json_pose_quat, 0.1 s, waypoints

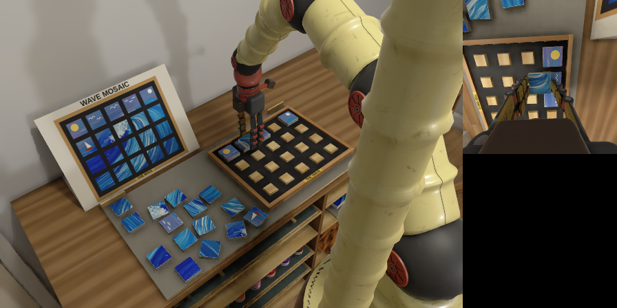R 708 17 96, -1 0 -100, 95 32 -1, 50. Base. Camera -160 341 940, 68 -20 -70, -33 -94 -5
{"arm": {"position": [0.708, 0.017, 0.096], "rotation": [0.002, -0.584, -0.812, 0.003], "gripper": 0.050}, "base": [0.000, 0.000, 0.000]}

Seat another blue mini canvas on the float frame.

{"arm": {"position": [0.722, -0.094, 0.086], "rotation": [-0.005, -0.586, -0.810, 0.004], "gripper": 0.047}, "base": [0.000, -0.001, 0.000]}
